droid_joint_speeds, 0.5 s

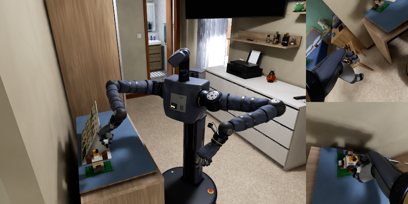R joints 105 27 -110 90 73 -97 123, 598 -188 968, 0 1 -100, 48 -88 -1, 4, tips 15 32 124, 17 57 125, 7 45 63, -10 43 56, -22 42 50. L joints 59 100 -67 133 85 -44 6, 388 335 934, 0 0 -100, -87 50 0, 43, tips 15 -18 125, 24 -75 125, 6 -76 125, -10 -40 66, -22 -39 60. Torso joints 652. Base. Camera 1202 710 1681, -70 -60 -40, -63 77 -5

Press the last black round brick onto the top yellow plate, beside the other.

[-0.24, -0.26, 0.04, -1.12, 0.18, -0.31, 0.29, 1.00, 0.003, 0.000, 0.000, 0.000, 0.000, 0.000, 0.000, 0.000, 0.000, 0.000, 0.000, 0.000, 0.000, 0.000, 0.000, 0.00, 0.00, 0.00, 0.00, 0.00, 0.00, 0.00, 0.56, 0.000, 0.000, 0.000, 0.000, 0.000, 0.000, 0.000, 0.000, 0.000, 0.000, 0.000, 0.000, 0.000, 0.000, 0.000, 0.000, 0.000, 0.000, 0.000]
